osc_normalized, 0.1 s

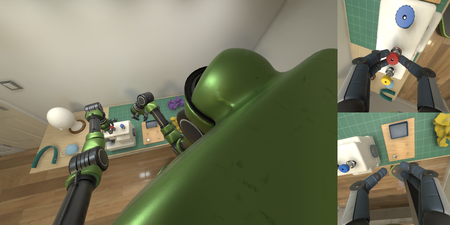R 486 -242 1096, 0 0 -100, -70 -71 0, 28, tips 0 -23 146, 12 22 147, -12 22 147. L 639 -61 1039, 21 -12 -97, -84 49 -25, 17, tips 0 18 144, 12 -17 146, -12 -16 145. Base. Camera 78 -55 1832, 33 -41 -85, -78 -62 0

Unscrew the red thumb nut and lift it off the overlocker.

[0.000, 0.000, 0.000, 0.000, 0.000, 0.000, 0.56, 0.000, 0.000, 0.000, 0.000, 0.000, 0.000, 0.000, 0.000, 0.000, -0.001, -0.006, 0.003, 0.001, 0.003, 0.332, 0.97, 0.000, 0.000, 0.000, 0.000, 0.000, 0.000, 0.000, 0.000, 0.000, 0.000, 0.000, 0.000]
